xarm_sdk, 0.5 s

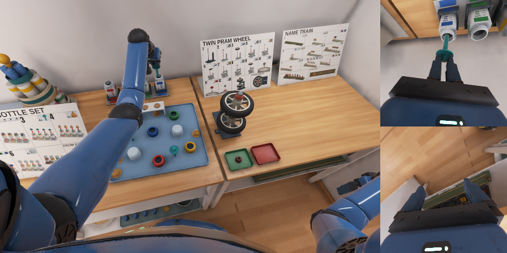R 367 -642 772, 0 0 -100, 0 100 0, 94. L 832 275 988, 56 -1 -83, 1 100 0, 16. Base. Head 7 55. Camera 102 9 1509, 57 7 -82, 12 -99 0
right.set_servo_cartesian([366.9, -641.9, 772.2, -180.0, 0.0, 180.0])
right.set_gripper_position(850)
left.set_servo_cartesian([832.4, 275.2, 987.7, -179.9, 34.2, 179.4])
left.set_gripper_position(147)
base.move(0.0, 0.0, 0.0)
head.move(7.1, 54.9)

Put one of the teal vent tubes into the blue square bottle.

right.set_servo_cartesian([366.8, -642.0, 772.1, -180.0, 0.0, 180.0])
left.set_servo_cartesian([849.9, 278.9, 983.1, -180.0, 34.6, 179.3])
left.set_gripper_position(82)
base.move(0.1, -0.1, 0.0)
